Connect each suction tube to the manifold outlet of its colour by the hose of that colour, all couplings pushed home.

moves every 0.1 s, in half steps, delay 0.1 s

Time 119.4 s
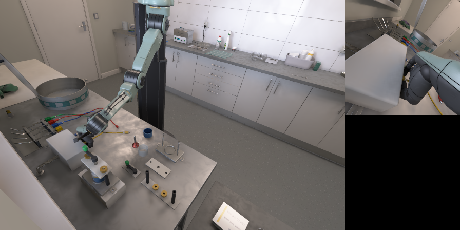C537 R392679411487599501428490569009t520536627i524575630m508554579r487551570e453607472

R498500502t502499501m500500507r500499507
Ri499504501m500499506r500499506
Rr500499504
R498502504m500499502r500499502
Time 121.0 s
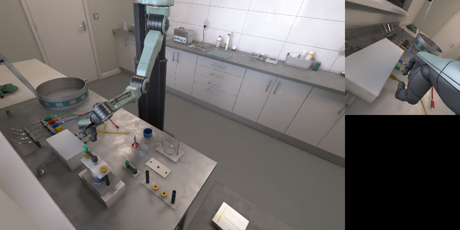C537 R397670414492600497416495555013t522534628i523579631m508552589r487548579e458621483

R516494514506450487500
R523494523501448492500
R529494526499448494500
R527494526497446494500
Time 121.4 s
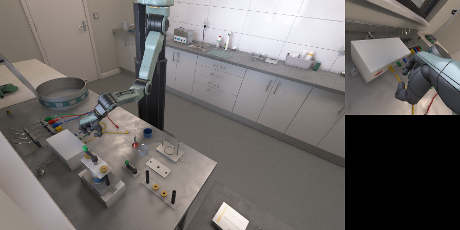C537 R403669419502600499401502514013t522534628i523579631m508552589r487548579e461633498

R523496523499444494500
R522500521501446492500
R524500521501446492500
R529500526501444494500
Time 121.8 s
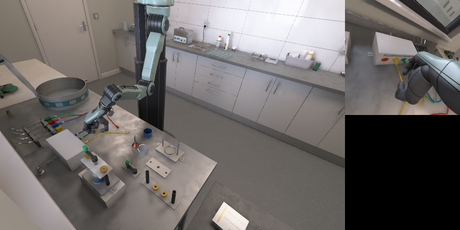C537 R408668424508600501405507471013t522534628i523579631m508552589r487548579e464639511

R533500528499444496500
R531498528496446498500
R527498526496446500500
R525500525496444498500
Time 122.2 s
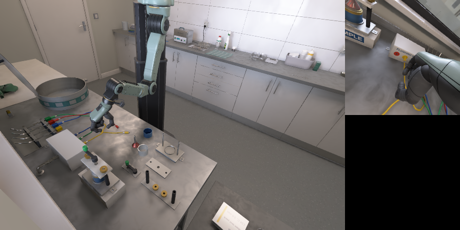C537 R415668430508600502425507434013t522534628i523579631m508552589r487548579e466644522

R529504526497444496500
R531508528497444496500
R531512528497446496500
R531514528496446498500
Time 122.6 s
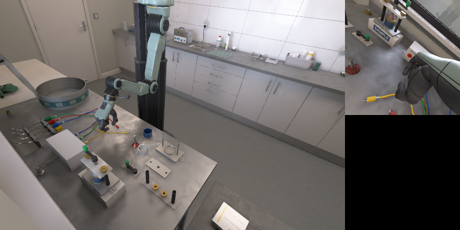C537 R422669436509600503460507408013t522534628i523579631m508552589r487548579e467646529

R529518526494444501500
R527528526494444501500
R526530521494452499500
R522526519494462497500
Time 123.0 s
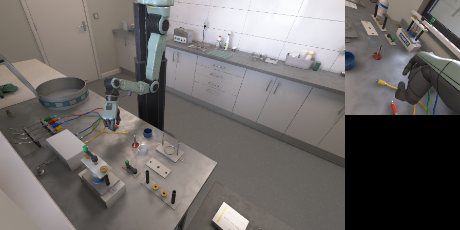C537 R428674442507600502501502400013t522534628i523579631m508552589r487548579e469647534

R513518512496474500500
R503508504
hold
hold
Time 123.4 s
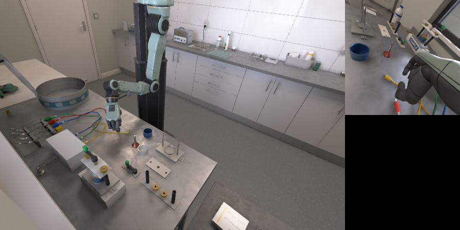C537 R429677443507600501512500401013t522534628i523579631m508552589r487548579e469647535

R510508501500502498500
R520518504500504498500
R527526507502506500500
R531528508502508500500
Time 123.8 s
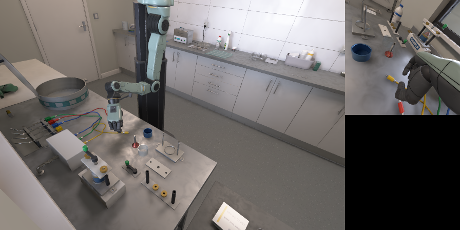C537 R432679444508600501510500401013t522534628i523579631m508552589r487548579e471647537

R526526505
R516524504500502500500
R506522501
R502518500
